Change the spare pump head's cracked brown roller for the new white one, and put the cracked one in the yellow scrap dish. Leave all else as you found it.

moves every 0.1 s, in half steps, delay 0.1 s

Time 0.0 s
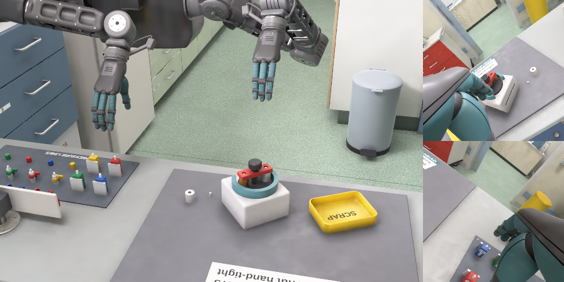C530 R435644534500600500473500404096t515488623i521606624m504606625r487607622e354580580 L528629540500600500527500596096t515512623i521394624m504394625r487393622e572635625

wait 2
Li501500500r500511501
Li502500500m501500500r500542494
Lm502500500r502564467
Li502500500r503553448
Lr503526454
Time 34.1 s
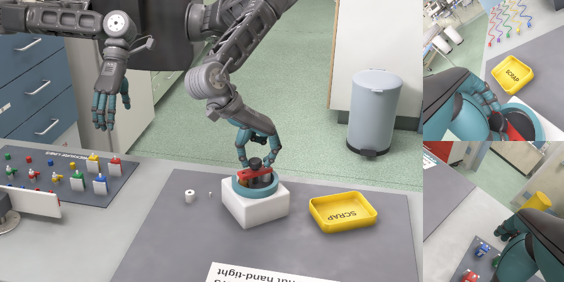C530 R435644534500600500473500404096t515488623i521606624m504606625r487607622e354591582 L520651486500600500401500512036t516480625i524430625m506429625r490459558e544574564

L498500500500618500500t499499500r500501506
L498502502500618500500i500499500
L500502502500616500500
L500502500500608500500t499499500r500500502
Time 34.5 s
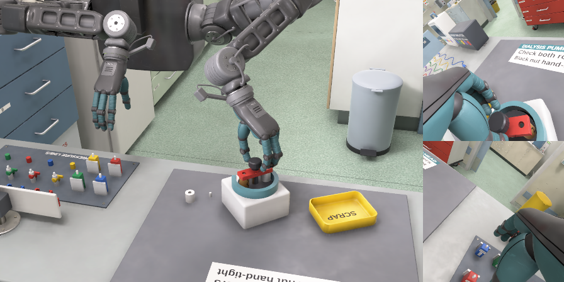C530 R435644534500600500473500404096t515488623i521606624m504606625r487607622e354591582 L520651486500600500442500582037t516480625i524428625m506428625r490460565e563582579

L500500500500600500500e562574551
L500500500500592500500
L500500500500586500500
L500502500500584500500
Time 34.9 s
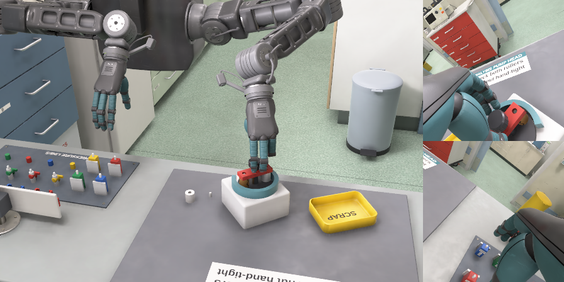C530 R435644534500600500473500404096t515488623i521606624m504606625r487607622e354590582 L520650486500600499500501600036t515479625i524428625m506428625r490460566e572592586

L500500500500582500500
L502500498500582500500
L502500498500582500500
L502500500500584498500
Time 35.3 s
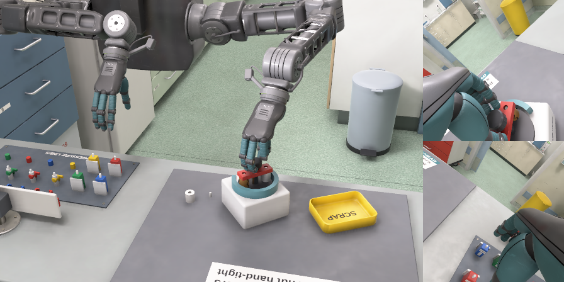C530 R435644534500600500473500404096t515488623i521606624m504606625r487607622e354590582 L520651486500600499560500580036t515479625i524428625m506428625r490460566e573598585

L500498500500588500500
L500498500500592500500
L498498500500602500500
L498498500500612500500
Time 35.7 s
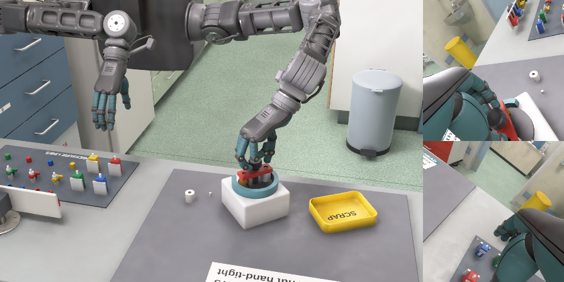C530 R435644534500600500473500404096t515488623i521606624m504606625r487607622e354590582 L520651486501600500595499530036t515479625i524428625m506428625r490460566e565593574

L498498498500618500500
L498500498500620500500t500494500i500505500m500505500
L498500500500620500500
L500500500502608500500t500494500i500505500
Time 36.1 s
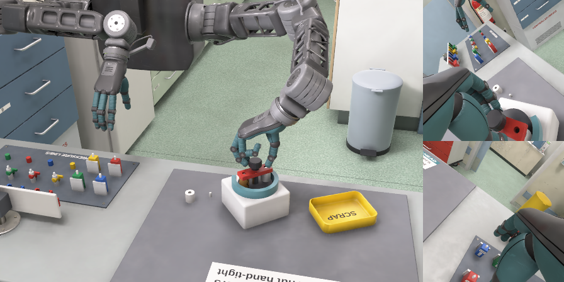C530 R435644534500600500473500404096t515488623i521606624m504606625r487607622e354590582 L520651486500600499592499460035t515478625i524428625m506429625r490460566e551593560

L500500500502568498500t500499500i500501500m501500500
L502500500t501487496i499506498m500506498r500500498
Lt503471489i498514496m500513495r500500497
Lt505461481i497520493m499519491
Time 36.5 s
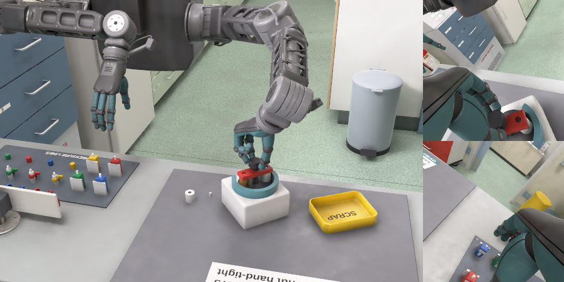C530 R435644534500600500473500404096t515488623i521606624m504606625r487607622e354590582 L519651486499600500560500420025t515473624i524433625m506432625r490460566e538595551

L502498500498490498500m499519491r500500497
L502498502498448500500t506463482i498520493m499520491r500500497
L502500502498406500500t505465484i498519493m499519492
L502500502500384500500t504468486i498518494m500518493r500500497e599484578
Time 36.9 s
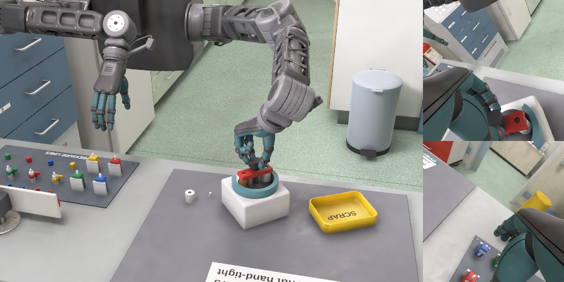C530 R435644534500600500473500404096t515488623i521606624m504606625r487607622e354590582 L520651486501600499570499429021t515470624i524434625m506433625r490459562e542594553

L502500500500378500500t504472489i497515496m500515495
L502500500500380502500t503476491i498513496m500513495r500499497
L502502500498384502500t502482494i498510497m500510496r500499497
L500502500498392500500t502485496i498509498m500509497
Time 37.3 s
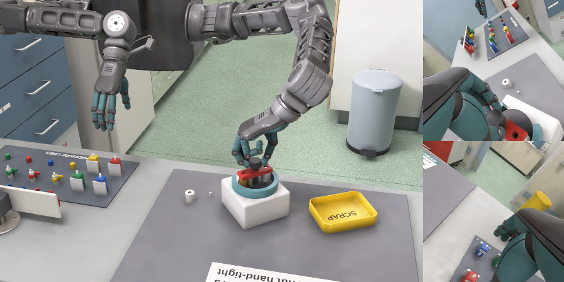C530 R435644534500600500473500404096t515488623i521606624m504606625r487607622e354590582 L520651486501600500599499512022t515470624i524434625m506433625r490459558e565593574

L500502500498402500500t501487496i498508498r500499498
L502502498500410502500t502484495i498510498m499510497
L502504498500416502500t501482494i498511497r500499499
L502504498498420500500t501479493i498512497m499512496e508478527
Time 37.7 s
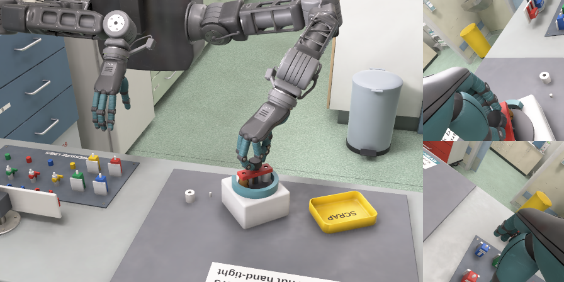C530 R435644534500600500473500404096t515488623i521606624m504606625r487607622e354590582 L520650487500600500575500566023t516471624i524434625m506433625r490458556e572596584

L502502498498420498500t501478492m500511496r500499500
L504502499500420498500
L506502499500422498500m500510496e471430494
L506502499500420498500e474460482
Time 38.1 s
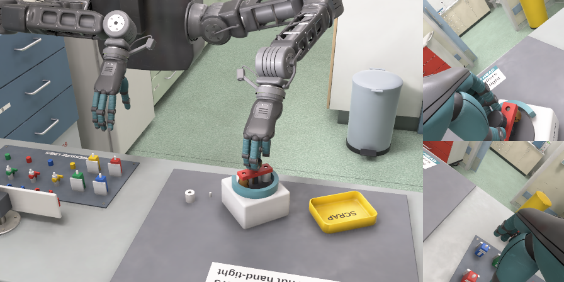C530 R435644534500600500473500404096t515488623i521606624m504606625r487607622e354590582 L519650486500600500522501598022t516471624i524434625m506434625r490457556e569584587

L504504499500410498500e480496467
L506502499500398498500t500479493e468496451
L508502499500388498500
L508502499500382498500
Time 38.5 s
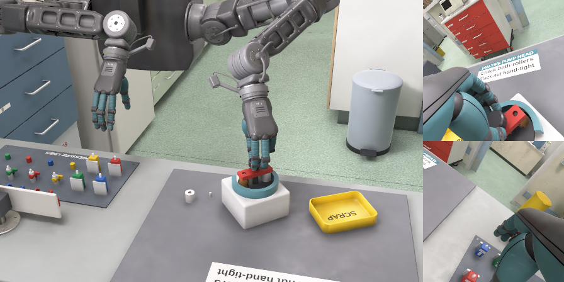C530 R435644534500600500473500404096t515488623i521606624m504606625r487607622e354590582 L519650486499600499468500595022t516471624i524435625m506434625r490457556e566583582

L508500499500378498500t499479493i499509497m500508497
L508500499502378498500
L508500501503378496500t499479494i499507498m500506498
L506500501503378496500i499507498
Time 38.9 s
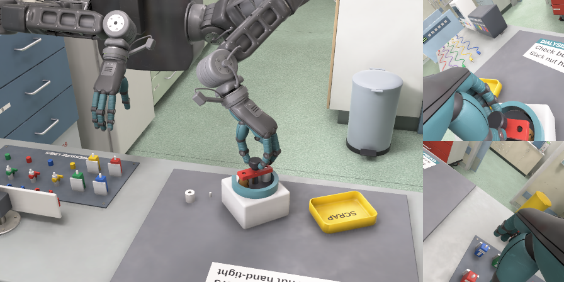C530 R435644534499600500473500404096t515488623i521606624m504606625r487607622e354590582 L519650486498600499409499540022t515473624i524436625m506435624r490457556e548573568

L506500501502376498500t501477493m499507497
L506500501502380498500
L504498503502416498500t502478493i499506498
L504496503502462498500
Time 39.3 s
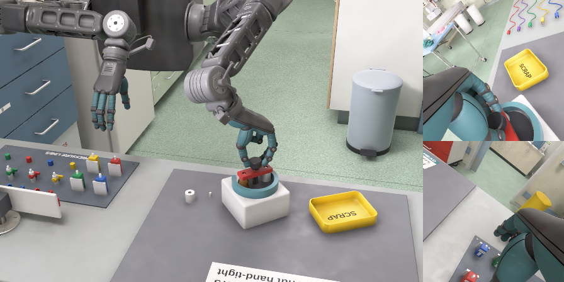C530 R435644534500600500473500404096t515488623i521606624m504606625r487607622e354590582 L519650486500600499413499450022t513473624i524437625m506435624r490457556e530578554

L504492503
L504488503
L502488502t503477493
Lt503477493i498509498m500509497
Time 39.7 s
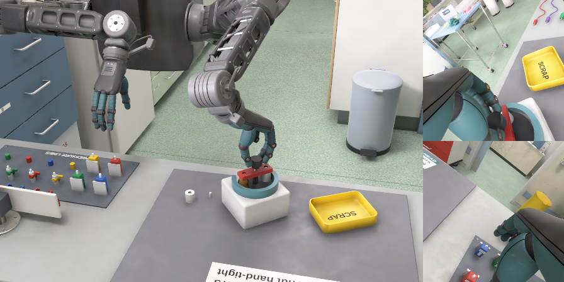C530 R435644534500600500473500404096t515488623i521606624m504606625r487607622e354590582 L520649486500600499418500443022t513472624i524436625m506434625r490457556e529578554

Lt504476492i498511497m500511496
L498500500
L500498500t503480494i498511497
L498490500500504500500
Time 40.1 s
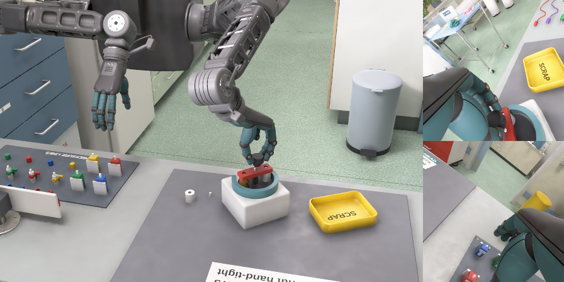C530 R435644534500600500473500404096t515488623i521606624m504606625r487607622e354591582 L520648486500600499418500443022t514471624i524434625m506433625r490457556e529577554

L494480497500510500500t502481494i499510497m500510496
L485476492500526500500t502482494i499509497
L475480489500544500500t502483495m500508497
L468488484500562500500
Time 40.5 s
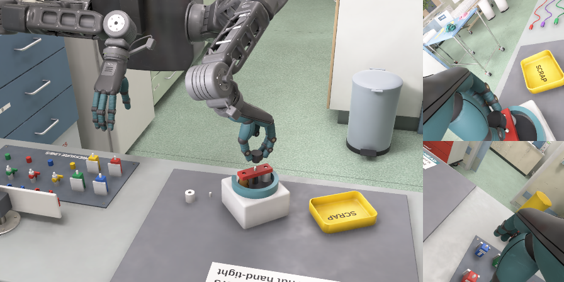C530 R435644534500600500473500404096t515488623i521606624m504606625r487607622e354591582 L519645486500600499413500450022t514471624i524435625m506434625r490457556e529576555

L464498481500572500500t502481494m500509496e513490510
L460508479500576500500t502479493i498510497m500510496e527504510
L460516479500578500500e529506508
L460522479500578500500t502478493e525504509
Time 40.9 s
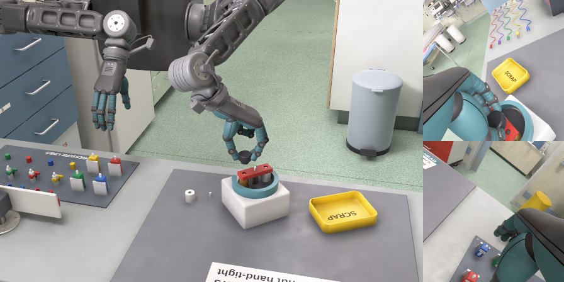C530 R435644534500600500473500404096t515488623i521606624m504606625r487607622e354590582 L511644482500600499400500496022t515471624i524435625m506434625r490457556e531573557

L458526478500578500500i499511497m500511496
L460534479500578500500
L460538479500578500500
L462550479500576502500
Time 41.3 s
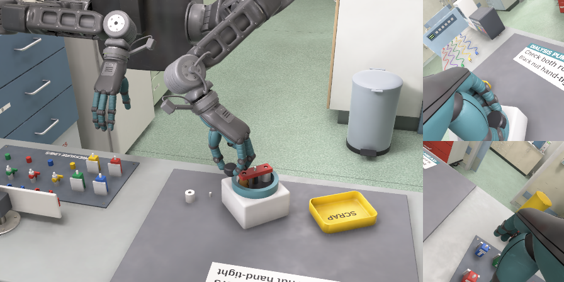C530 R435644534500600500473500404096t515488623i521606624m504606625r487607622e354590582 L503650477501600500413501549022t514471624i524435625m506434625r490457556e536574559

L462558481500574502500t502479493i498510497m500510496
L466568483500566502500
L470574484500556500500t502480494
L480576487500540500500
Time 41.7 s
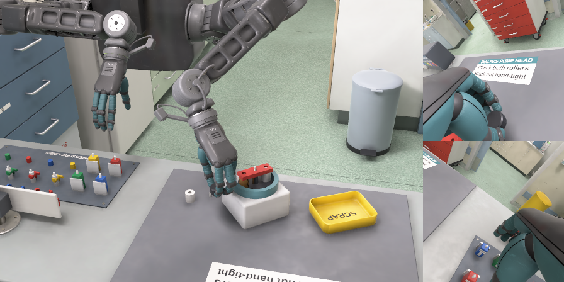C530 R435644534500600500473500404096t515488623i521606624m504606625r487607622e354590582 L495661473500600500449501586022t514471624i524435625m506434625r490457556e540579558

L489570492500524502500e492520485
L497556496500512502500
L498542498
L500532498
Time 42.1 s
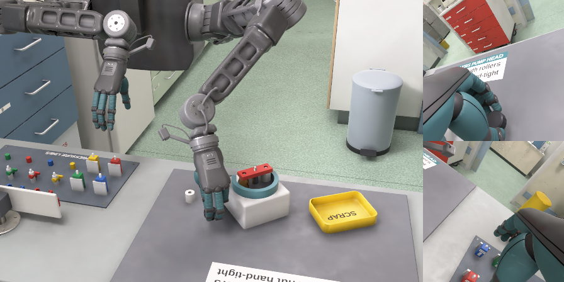C530 R435644534500600500473500404096t515488623i521606624m504606625r487607622e354590582 L492674472500600500468500595022t514471624i524435625m506434625r490457556e539584555

L502526500
L502514500
L500506500t502481494i498509497m500509497
Lt502480494i498509497
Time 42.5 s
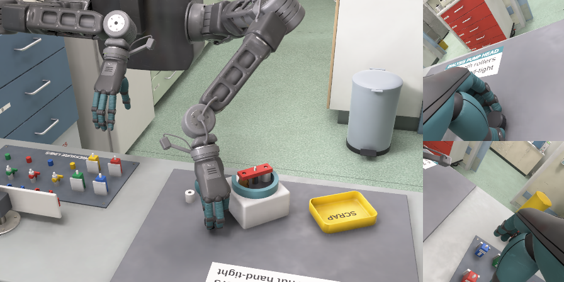C530 R435644534500600500473500404096t515488623i521606624m504606625r487607622e354590582 L492679471500600500468500595022t514471624i524435625m506434625r490457556e538586554

hold
Lt503478493i499510497m500510496
L500502500t503477492m500511496
L500500500t503480494i499509498m500509497
